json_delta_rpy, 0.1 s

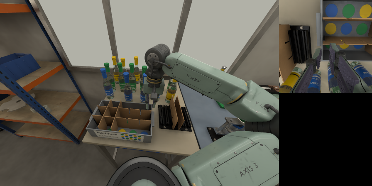R 561 -16 142, 0 1 -100, 0 100 1, 18. Base. Head 6 42. Camera 239 9 507, 74 8 -67, 11 -99 0

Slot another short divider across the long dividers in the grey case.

{"arm": {"position": {"x": 5.3, "y": -21.9, "z": -0.5}}}
